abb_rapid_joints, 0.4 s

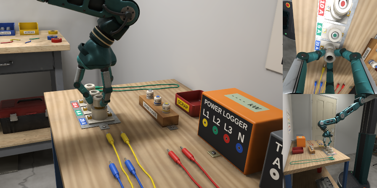R joints -12 47 28 12 -111 18, 519 115 65, 2 1 -100, 100 -10 2, 28, tips 0 -23 152, 19 11 152, -19 11 152. Torso joints 825. Base. Camera 505 -589 347, 17 92 -36, 98 -17 3
MoveAbsJ [-11.9,46.7,27.6,12.2,-111.2,17.8], vmax, fine, tool0;
g_MoveTo 28.0;
Set_thumb [0.0,-22.7,152.3];
Set_index [19.1,11.0,152.1];
Set_middle [-19.2,11.1,152.1];
Set_torso [825.4];
Set_base [0.0,0.0,0.0];

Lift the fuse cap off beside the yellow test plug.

MoveAbsJ [-19.1,43.6,34.6,-19.4,-111.9,-30.5], vmax, fine, tool0;
g_MoveTo 13.6;
Set_thumb [0.0,-9.2,146.3];
Set_index [3.1,1.6,143.9];
Set_middle [-3.5,1.8,144.0];
